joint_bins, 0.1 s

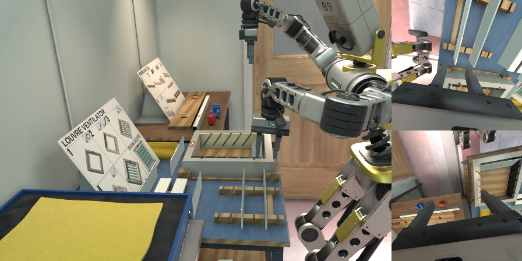R joints 141 52 -107 95 -57 111 -135, 381 -269 347, 0 0 -100, 0 100 0, 110. L joints 107 57 -99 129 95 -86 -22, 357 193 133, 11 -1 -99, 99 -6 11, 42. Torso joints 358. Base. Camera 456 1214 609, 11 -93 -36, -99 -9 -6

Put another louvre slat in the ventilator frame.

128 128 128 128 128 128 128 255 128 133 128 121 133 122 116 101 128 128 128 128
